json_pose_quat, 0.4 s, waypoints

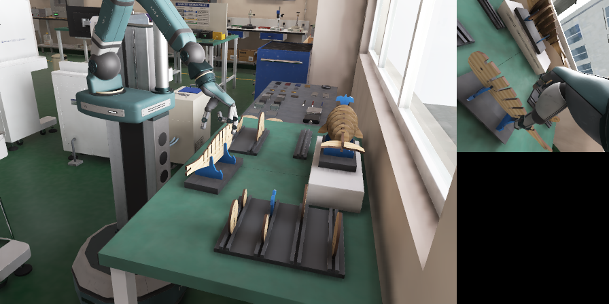R 163 540 167, 28 0 -96, -19 98 -6, 56, tips 15 -3 124, 15 93 125, 6 44 74. Base. Camera 1103 1009 541, -83 -39 -40, -43 90 3
{"arm": {"position": [0.163, 0.540, 0.167], "rotation": [0.142, -0.101, 0.985, -0.016], "gripper": 0.056, "thumb": [0.015, -0.003, 0.124], "index": [0.015, 0.093, 0.125], "middle": [0.006, 0.044, 0.074]}, "base": [0.000, 0.000, 0.000]}

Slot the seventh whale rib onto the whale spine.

{"arm": {"position": [0.214, 0.610, 0.169], "rotation": [0.169, -0.092, 0.981, 0.003], "gripper": 0.030, "thumb": [0.015, 0.017, 0.125], "index": [0.015, 0.077, 0.126], "middle": [0.006, 0.043, 0.074]}}
